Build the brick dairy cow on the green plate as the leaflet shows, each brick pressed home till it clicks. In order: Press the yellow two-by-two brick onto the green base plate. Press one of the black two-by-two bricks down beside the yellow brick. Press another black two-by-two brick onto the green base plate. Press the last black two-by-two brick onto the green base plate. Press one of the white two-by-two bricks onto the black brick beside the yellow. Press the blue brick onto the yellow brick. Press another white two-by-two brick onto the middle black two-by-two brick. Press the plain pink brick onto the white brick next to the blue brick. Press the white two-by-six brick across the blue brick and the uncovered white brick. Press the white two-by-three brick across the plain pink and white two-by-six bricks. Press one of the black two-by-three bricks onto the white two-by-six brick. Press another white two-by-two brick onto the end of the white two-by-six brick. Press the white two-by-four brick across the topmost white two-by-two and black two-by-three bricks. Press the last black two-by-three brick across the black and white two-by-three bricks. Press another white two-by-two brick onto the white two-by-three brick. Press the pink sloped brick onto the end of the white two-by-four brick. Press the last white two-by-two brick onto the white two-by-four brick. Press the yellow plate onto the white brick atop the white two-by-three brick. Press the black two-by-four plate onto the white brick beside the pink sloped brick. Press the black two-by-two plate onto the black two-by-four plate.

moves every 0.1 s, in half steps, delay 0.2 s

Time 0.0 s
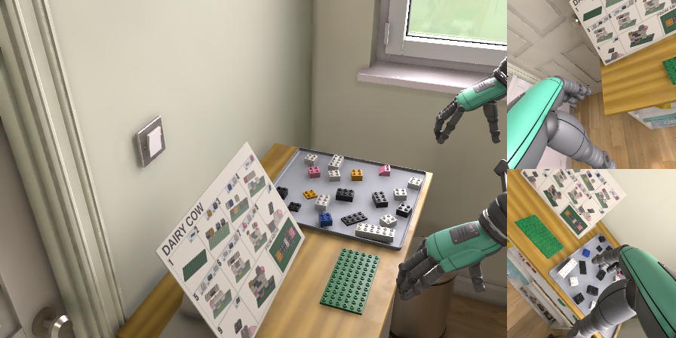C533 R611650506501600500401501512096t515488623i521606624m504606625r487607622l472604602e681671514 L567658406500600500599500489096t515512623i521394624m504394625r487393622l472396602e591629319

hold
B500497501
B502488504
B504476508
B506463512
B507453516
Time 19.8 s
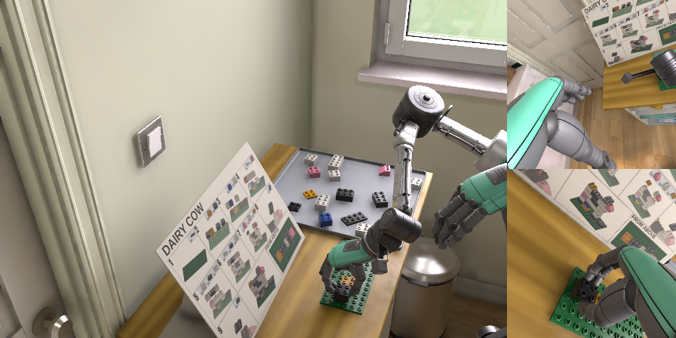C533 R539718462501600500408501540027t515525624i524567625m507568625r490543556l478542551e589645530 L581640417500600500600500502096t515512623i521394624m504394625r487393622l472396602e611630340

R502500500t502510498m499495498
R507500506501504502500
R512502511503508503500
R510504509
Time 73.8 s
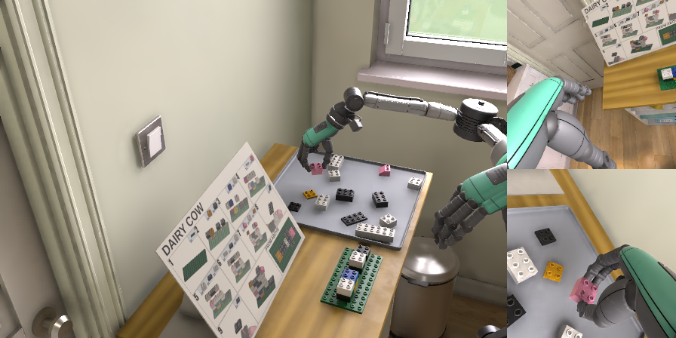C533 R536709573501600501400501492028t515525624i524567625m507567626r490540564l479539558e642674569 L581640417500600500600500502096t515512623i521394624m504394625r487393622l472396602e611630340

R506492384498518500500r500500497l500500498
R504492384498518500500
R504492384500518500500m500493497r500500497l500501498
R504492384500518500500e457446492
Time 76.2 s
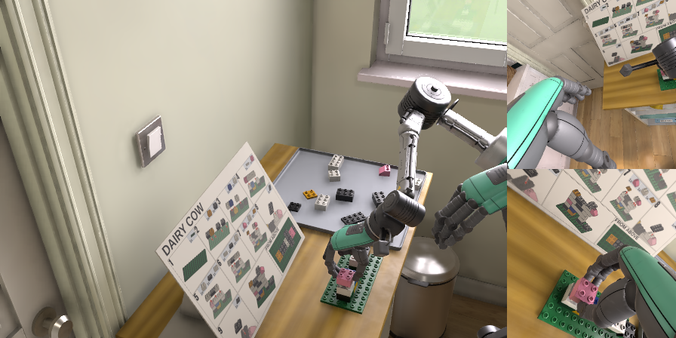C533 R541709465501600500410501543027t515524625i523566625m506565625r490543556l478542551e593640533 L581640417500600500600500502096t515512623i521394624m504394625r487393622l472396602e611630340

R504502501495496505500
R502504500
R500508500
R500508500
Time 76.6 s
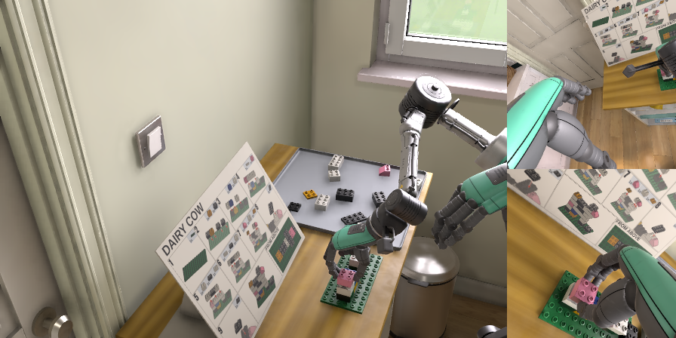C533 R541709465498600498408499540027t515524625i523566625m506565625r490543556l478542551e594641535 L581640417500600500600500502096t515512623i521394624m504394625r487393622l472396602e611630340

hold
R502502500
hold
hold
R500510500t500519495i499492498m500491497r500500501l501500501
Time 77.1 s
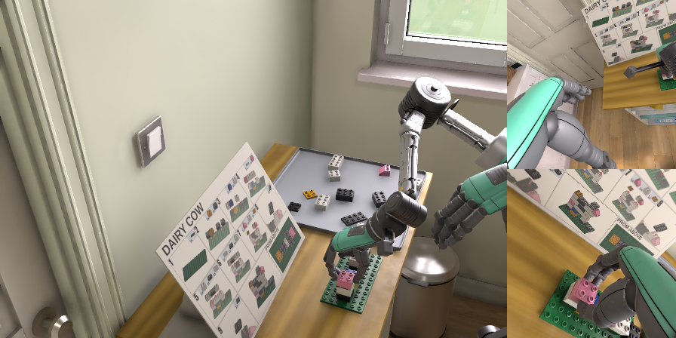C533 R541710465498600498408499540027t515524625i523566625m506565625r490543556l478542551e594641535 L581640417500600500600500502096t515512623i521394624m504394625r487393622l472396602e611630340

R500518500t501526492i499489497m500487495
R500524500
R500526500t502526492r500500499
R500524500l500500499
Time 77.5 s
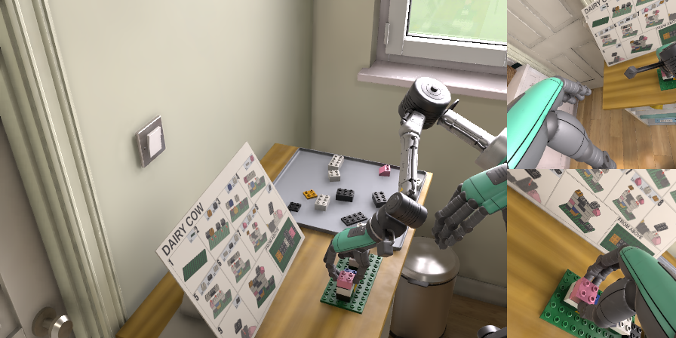C533 R541711465498600497408499540026t514524624i523566625m507565625r490543556l478542551e594642535 L582640417500600500600500502096t515512623i521394624m504394625r487393622l472396602e611630340

Rt503526492
hold
hold
R502512500t501513497i499495499m499494498
R502504500t500501500i500500501m500499500
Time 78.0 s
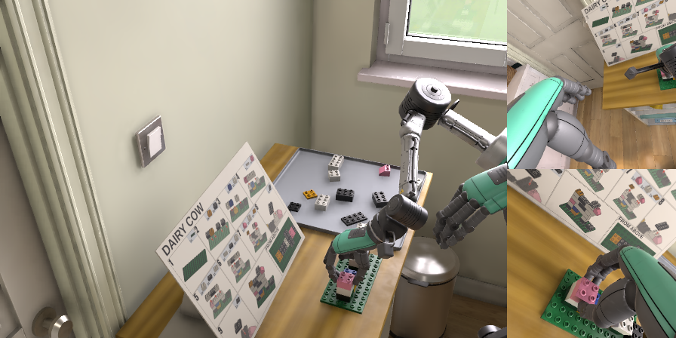C533 R541712465497600497409498540026t515525624i523566625m507565625r490543556l478542551e593642534 L582640417500600500600500502096t515512623i521394624m504394625r487393622l472396602e611630340

R500502500t500499500i500501500m500501500
R500500500t500498500i500501500
R502484500t500498500i500502499m500502500
R503466505t500498500i500503500m500502500
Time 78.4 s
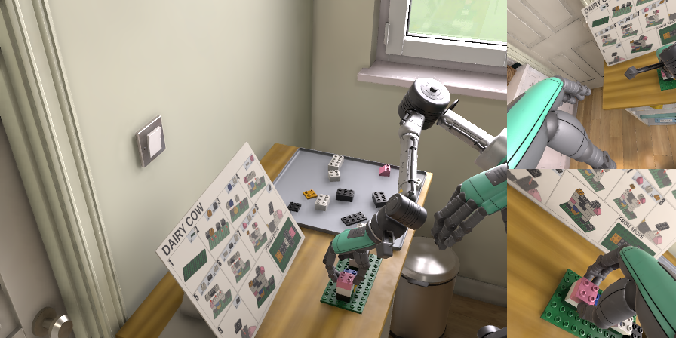C533 R541712465498600497408499540030t515523624i523567626m507567625r490543556l478542551e594642535 L581640417500600500600500502096t515512623i521394624m504394625r487393622l472396602e611630340

R512458521500510500500t500493500i500509500m500510500r500499504l501498502
R522464540500520500500t500489500i500513500m500514500l501498505e523494526
R526478549500530500500t500491500r500498506l500499504e519498523
R526494549500538498500r500499504l500499503e511500513
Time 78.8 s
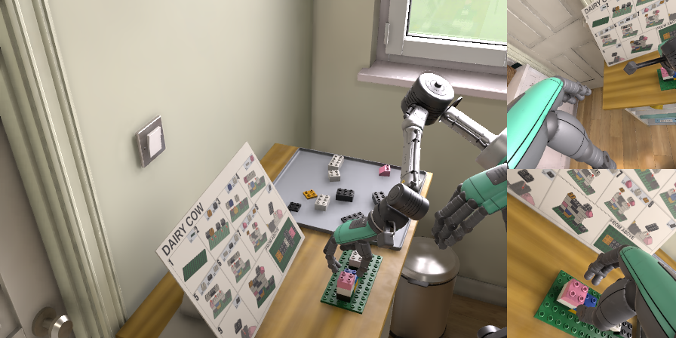C533 R542706468498600498410499544042t515518624i523574625m507574625r490542558l479540552e596640536 L581640417500600500600500502096t515512623i521394624m504394625r487393622l472396602e611630340

R523502544500540498500r499500504l500500502
R521504542500540498500t501500500r500500502
R522504540502540499500r500500502l500500502
R523506540502540499500r500500502
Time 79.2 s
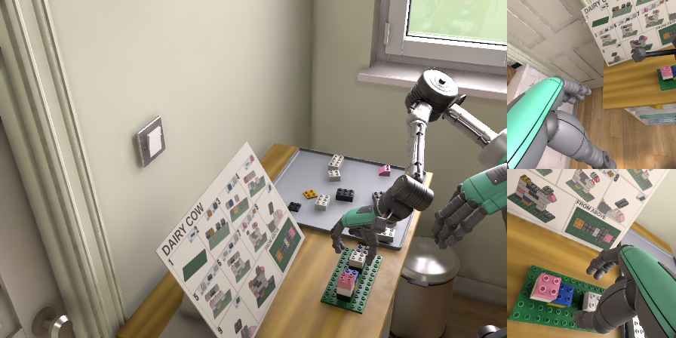C533 R547704477498600498424500565057t515511624i523582625m507582625r490541563l478539556e599639540 L581640417500600500600500502096t515512623i521394624m504394625r487393622l472396602e611630340

R523506540502540499500r500500502l500500502
R521506542500540498500r500499501l501500502
R521506542500540498500e504510511
R521506542500540498500
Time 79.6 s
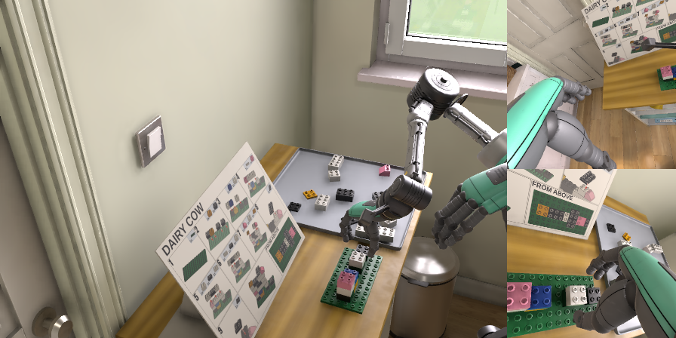C533 R552705486498600499446499584056t515511624i523582625m507582625r490541566l478539559e600639541 L581640417500600500600500502096t515512623i521394624m504394625r487393622l472396602e611630340

R521508542500540498500
R522508540500540498500e510498509
R522506540500540498500e514488503
R522506540500540498500e518480502
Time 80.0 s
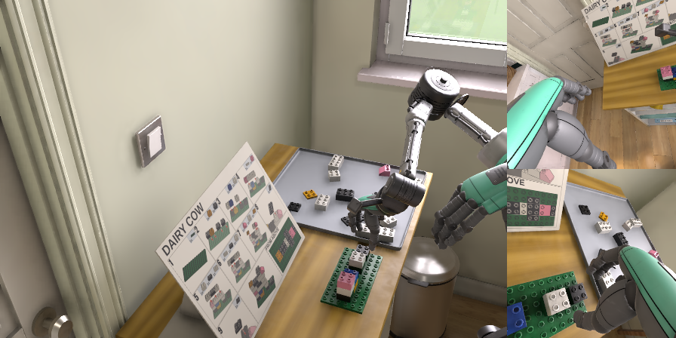C533 R556707494498600500472500596056t515511624i523582625m507582625r490540566l479539560e602641544 L581640417500600500600500502096t515512623i521394624m504394625r487393622l472396602e611629340

R522506540500540498500e519480505
R522506540500538498500e518484504
R519506541500538498500e519482505
R521508542500540498500e519484505
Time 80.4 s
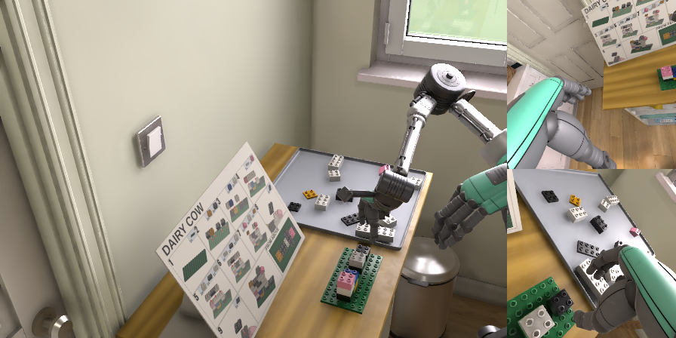C533 R561708502499600500499500600056t515511624i523582625m507582625r490540566l479539560e605638545 L581640417500600500600500502096t515512623i521394624m504394625r487393622l472396602e611630340

R524512547500538498500e525480506
R526518549500536498500e527480506
R521522542500524500500e522492509
R516524530500512500500
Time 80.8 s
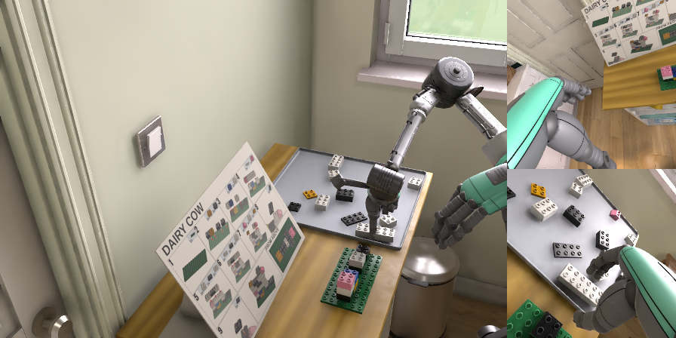C533 R566710512500600500526500596056t515511624i523582625m507582625r490540566l479539560e610634546 L581640417500600500600500502096t515512623i521394624m504394625r487393622l472396602e611630340

R509516516
R503506505500502498500
hold
hold
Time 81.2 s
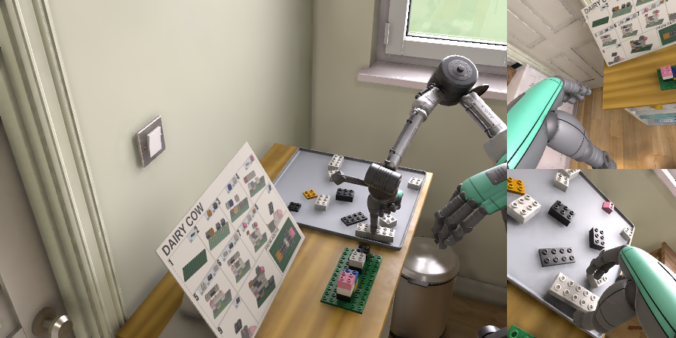C533 R568714517500600500535500594056t515511624i523582625m507582625r490540566l479539560e614634549 L581640417500600500600500502096t515512623i521394624m504394625r487393622l472396602e611630340

R502514499502500500500t500503500i500497500m499497500
R504526499t500505500i500495500m499495500
R504530501t500505500i500495500m500495500
R502524500t500504500i500495500m500495500
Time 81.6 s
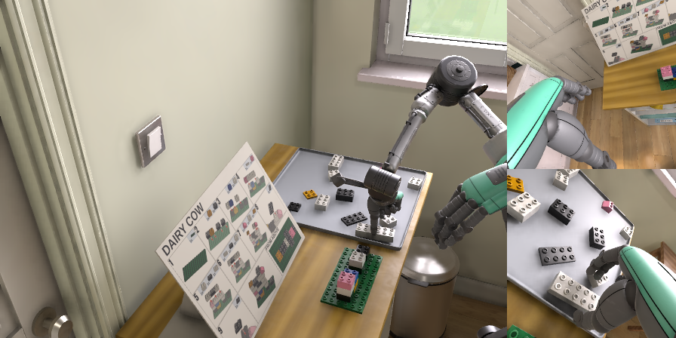C533 R569716517501600501535499594053t515512624i523580625m506581625r490540566l479539560e613634548 L581640417500600500600500502096t515512623i521394624m504394625r487393622l472396602e611630340

R502514500t500504500i500495500m500495500
Rt500504500i500495500m500495500
Rt500504500i500496500m500495500
Rt500504500i500496500m500495500
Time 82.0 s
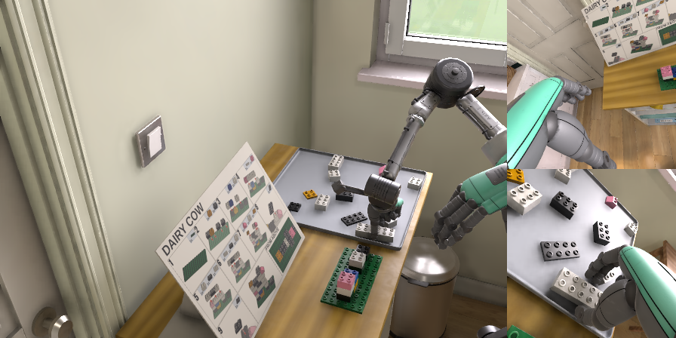C533 R569720517501600501535499594041t515518624i523574625m506574625r490540566l479539560e611635548 L581640417500600500600500502096t515512623i521394624m504394625r487393622l472396602e611630340

Rt499504500i500496500m500495500
R500496500t499504500i500496500m500495500
R500482500t500505500i500496500m500495500
R499466498500498500500t500500499i500495500m500500499
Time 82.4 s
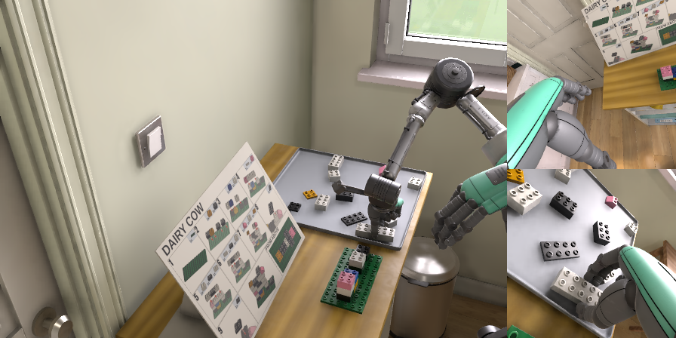C533 R569720517500600501535499594031t515522625i523568625m506568625r490540566l479539560e611635548 L581640417500600500600500502096t515512623i521394624m504394625r487393622l472396602e611630340

R494454488500488500500t500503499i500499500m500498499
R489452477500476500500t501508499i500499500m500497499r500500499l500500499
R486460472500466500500t501513498i500497499m500495499r500500497l500500497
R484472470500462500500t501513497i499495498m500494498
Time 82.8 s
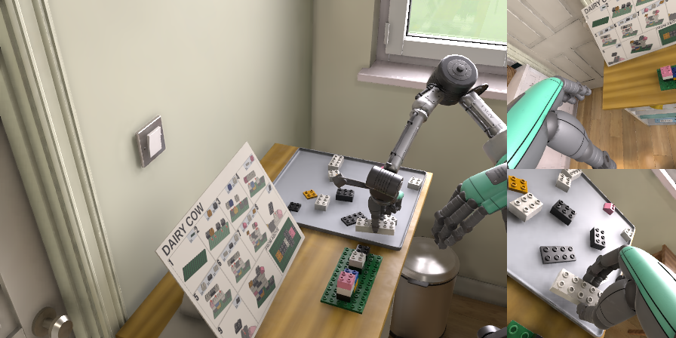C533 R568713516500600501530499595029t515522624i524566626m506566625r490540566l479539560e613633547 L581640417500600500600500502096t515512623i521394624m504394625r487393622l472396602e611630340

R484482472500460500500i499493498m500492497r500500497l501500497
R484486472500462500500r500500497
R482486471500462500500r500500497l501501498
R483488469500462500500t501513498m499493498r500500497l500501498e497498497
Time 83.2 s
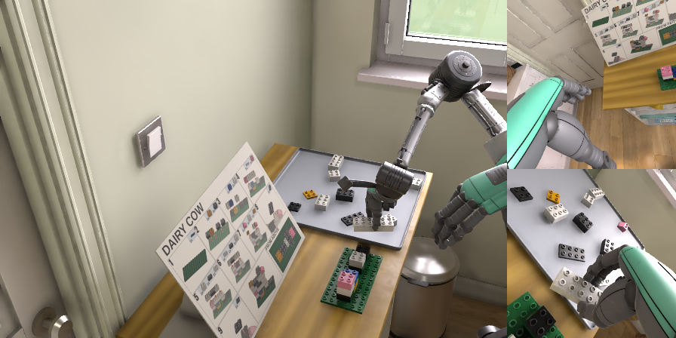C533 R565708510501600501504499600027t515524624i523566625m507566625r490540562l479539556e613630545 L581640417500600500600500502096t515512623i521394624m504394625r487393622l472396602e611630340

R483490469500460500500
R484490470500462500500r500501497l500500498
R483490469498462501500
R483490469498462501500l500501498
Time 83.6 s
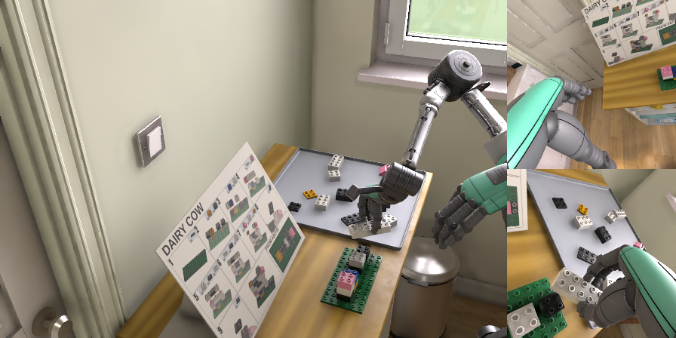C533 R561705503501600501477499597027t515524625i523566625m506566625r490540559l479540554e613629544 L581640417500600500600500502096t515512623i521394624m504394625r487393622l472396602e611630340

R483492469500460502500
R483492467500462500500r499501499
R483494469500462500500
R483494469500462500500
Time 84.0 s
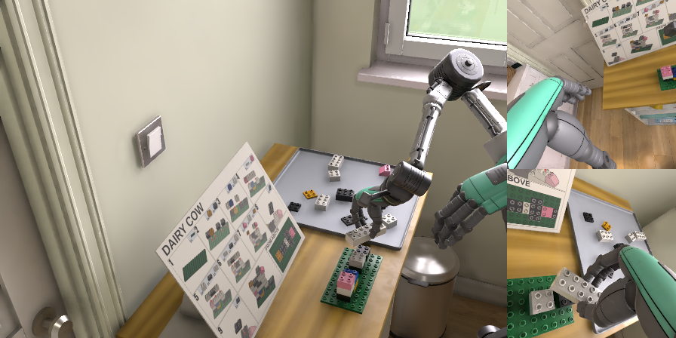C533 R557704497500600501451499587027t515524625i523566625m506566625r490541557l478541552e613628543 L581640417500600500600500502096t515512623i521394624m504394625r487393622l472396602e611630340

R483494469500462500500t500513497r500502499l500501499
R483494467498462500500
R483496469498462501500
R483498469500460502500
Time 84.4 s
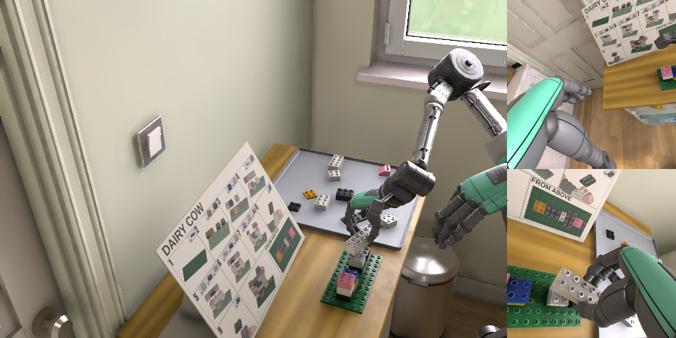C533 R554703491501600501430500571027t515524625i523566625m506566625r490542556l478542551e612628543 L581640417500600500600500502096t515512623i521394624m504394625r487393622l472396602e611630340

R480502464500462500500e489510502
R478510460500466500500
R483522469498476500500
R491528484498488501500
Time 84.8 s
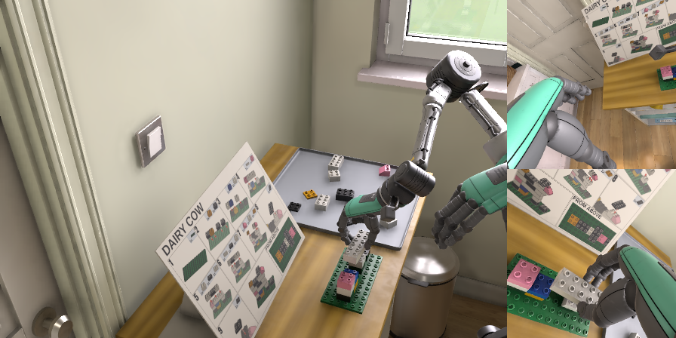C533 R550703484501600501413501550027t515524625i523566625m506566625r490543556l478542551e612629543 L581640417500600500600500502096t515512623i521394624m504394625r487393622l472396602e611630340

R499522496
hold
R500500500500500500500
R500498500
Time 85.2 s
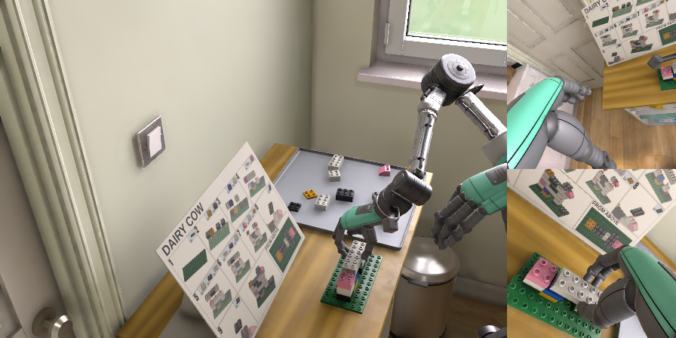C533 R548708480501600500409500542027t515524625i523566625m506566625r490543556l478542551e608631542 L581640417500600500600500502096t515512623i521394624m504394625r487393622l472396602e611630340

hold
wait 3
R501500502
hold
hold
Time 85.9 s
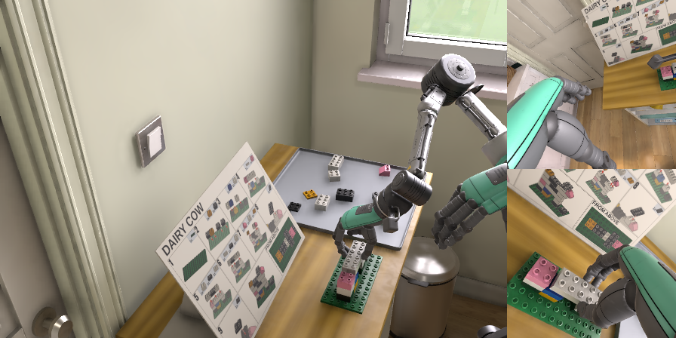C533 R548708481501600500409501542027t515524625i523566625m506566625r490543556l478542551e608631542 L581640417500600500600500502096t515512623i521394624m504394625r487393622l472396602e611630340

R500498500
hold
R499500498
R499500494500500502500
R500502492498500501500
R499504496
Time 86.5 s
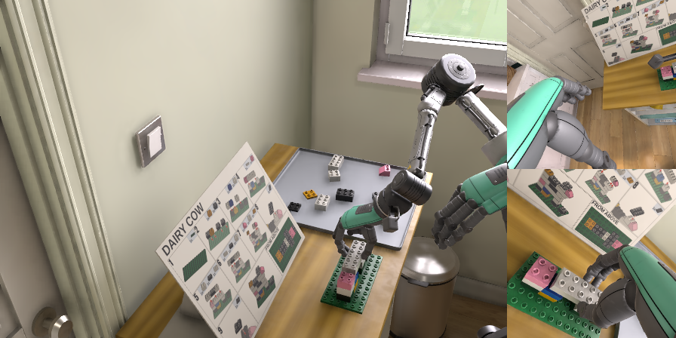C533 R548708481501600500409501542027t515524625i523566625m506566625r490543556l478542551e608631542 L581640417500600500600500502096t515512623i521394624m504394625r487393622l472396602e611630340

R500506500
R500506500
R500506500
hold
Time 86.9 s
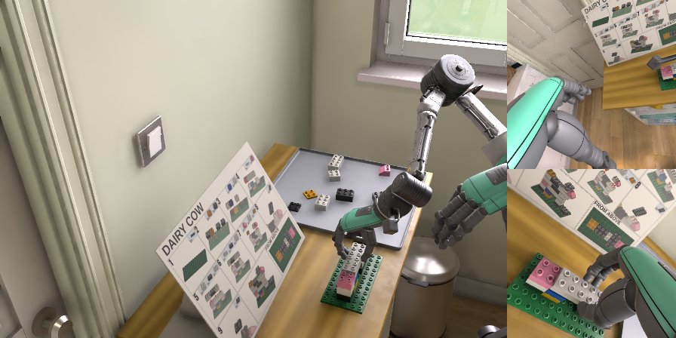C533 R548708480500600499409500542027t515524625i523566625m506566625r490543556l478542551e608631541 L581640417500600500600500502096t515512623i521394624m504394625r487393622l472396602e611630340

hold
R502512500t501516496i499493498l500500501e493512504
R502524500t502524493i499489497m500489496r500500501e486520505
R502532500500500500500t503527491i499488496m500487495e484524507
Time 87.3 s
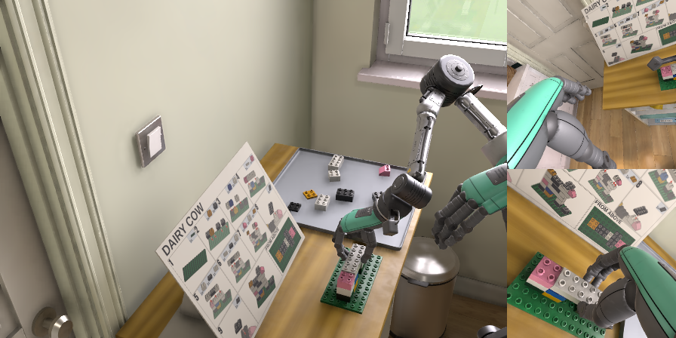C533 R548709480500600499409500542027t515524625i523566625m506566625r490543556l478542551e607631541 L581640417500600500600500502096t515512623i521394624m504394625r487393622l472396602e611630340

R500536502e485524505
R500532502r500500499e487518501
Rl501500499e490512500
hold
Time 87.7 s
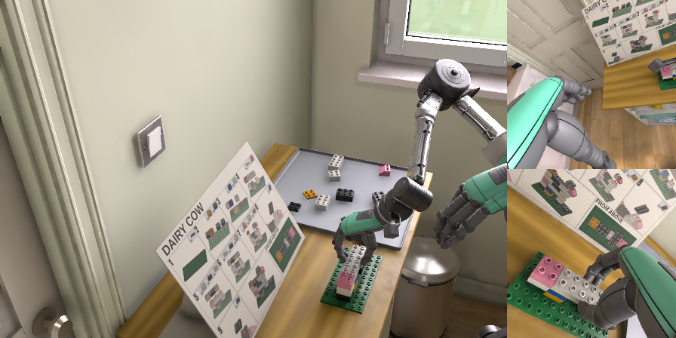C533 R548711480498600499409499542026t515524624i524565624m507565624r490543557l478542551e606634543 L582640417500600500600500502096t515512623i521394624m504394625r487393622l472396602e611630340

hold
R502516500t501514497i499495499m499494498
R502504500t500501500i500500501m500499500l500500501
R502502500t500499500i500501500m500501500
R502500500t500498500
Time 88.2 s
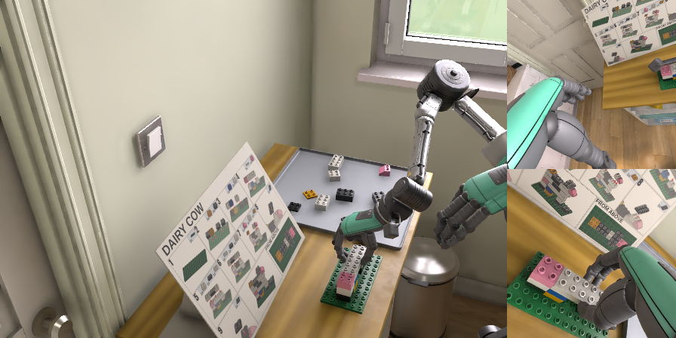C533 R548711480499600499409499542026t515524624i524565624m506565624r490543556l478542551e606635543 L582640417500600500600500502096t515512623i521394624m504394625r487393622l472396602e611630340

R502486500t500499500i500502500m500502500
R501470504t500498500i500502500m500502500
R496460528t500492500i500509500m500511500r500498503l501498502
R491466557t500489500i500514500m500514500r500498506l500499503
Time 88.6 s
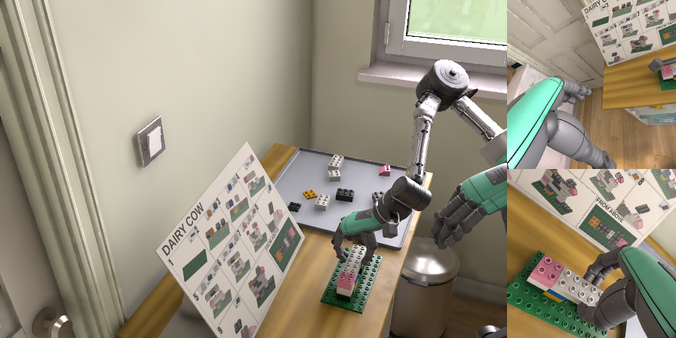C533 R548710480500600499409500542031t515521624i524567625m507567624r490543556l478542551e606635543 L581640417500600500600500502096t515512623i521394624m504394625r487393622l472396602e611630340

R488482586500498500500t500492500r500499504l501498505
R487498600m500506500r500500502l500499503
R486508606502498500500m500502501r500500502l500500503
R484512605502498500500l500500502e557568556
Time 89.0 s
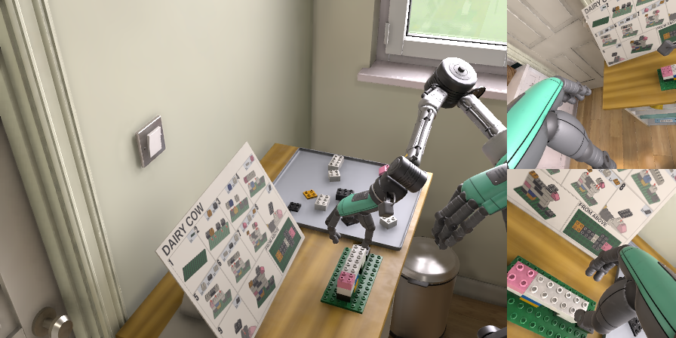C533 R546704490500600499409500542054t515512624i524580625m507580625r490541561l478540555e614637551 L581640417500600500600500502096t515512623i521394624m504394625r487393622l472396602e611630340

R484512605502496499500r500500502e554576550
R485514607r500500502l500500501
R485512607502498500500i500501501r500500502l500500501
R485512607502498500500r500500502
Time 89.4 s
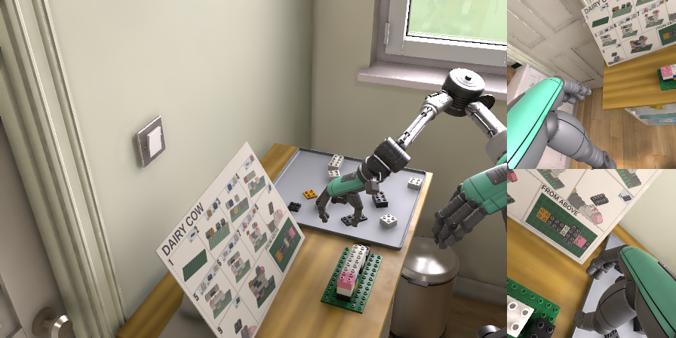C533 R543706511500600499408500540056t515511624i524582625m507582625r490541563l478540558e626651563 L581640417500600500600500502096t515512623i521394624m504394625r487393622l472396602e611630340

R486514606502496500500
R486516604r500499501l501499501
R486518595
R489520582
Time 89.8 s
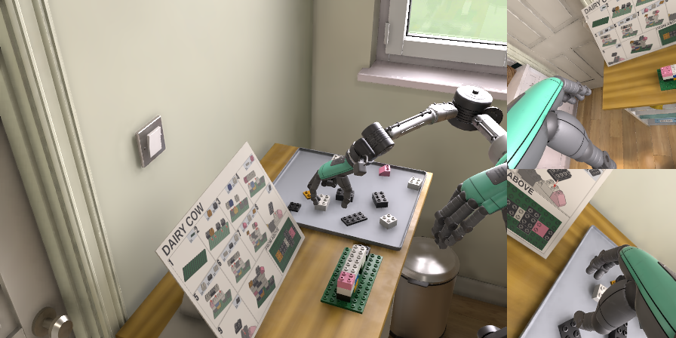C533 R540708532500600500407500538057t515511624i524583626m507582625r490541565l478540559e637665568 L581640417500600500600500502096t515512623i521394624m504394625r487393622l472396602e611630340

R493524556
R494524534500498500500
R497514514
R499504504
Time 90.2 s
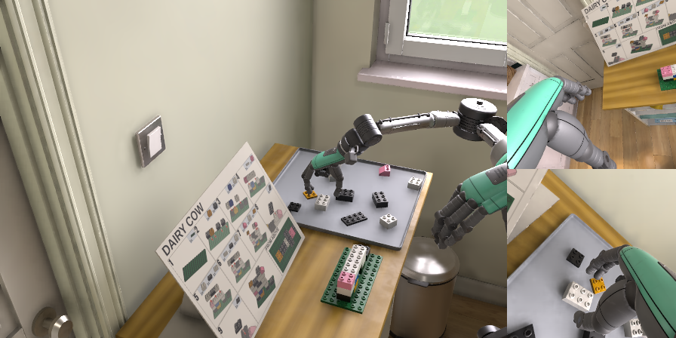C533 R538712549500600500407500537057t515511624i524583626m507582625r490540566l479539560e641673569 L581640417500600500600500502096t515512623i521394624m504394625r487393622l472396602e611630340

hold
hold
R500516498502502499500t500506501i500496500m500495500
R502530499
R502534499t500505500i500495500m500495500
